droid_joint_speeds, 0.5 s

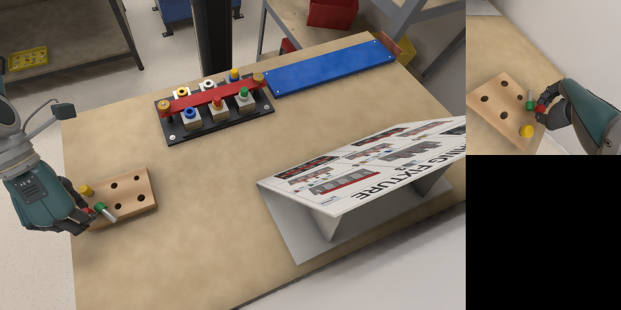R joints 56 81 -67 82 96 -43 -15, 538 -488 909, 0 0 -100, 98 18 1, 14, tips 15 32 124, 23 61 125, 7 61 125, -10 40 65, -22 39 59. Torso joints 699. Base. Camera 757 -259 1386, -43 17 -89, 37 93 0

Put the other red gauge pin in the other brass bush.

[0.17, 0.08, 0.15, 0.13, -0.05, -0.33, 0.09, 1.00, 0.001, 0.002, 0.000, -0.001, -0.004, -0.001, -0.001, -0.002, -0.001, 0.000, 0.000, -0.008, 0.000, 0.000, -0.005, 0.000, 0.000, 0.000, 0.000]
